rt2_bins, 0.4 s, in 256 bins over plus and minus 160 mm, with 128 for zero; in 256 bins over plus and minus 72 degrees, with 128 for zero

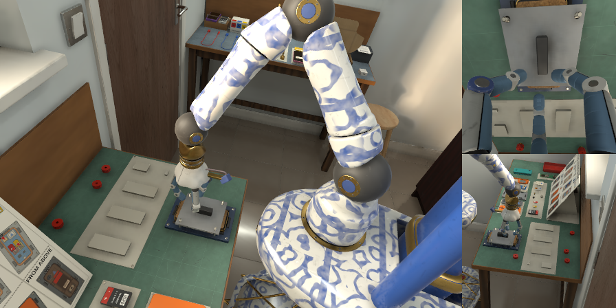R 426 28 72, -3 -4 -100, 39 92 -5, 40, tips 0 -28 146, 24 14 146, -24 14 146. Base. Camera 213 526 737, 18 -72 -66, -93 -35 13

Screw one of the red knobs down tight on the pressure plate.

0 186 121 128 134 95 117 199 128 130 128 127 127 128 130 127 127 128 128 128
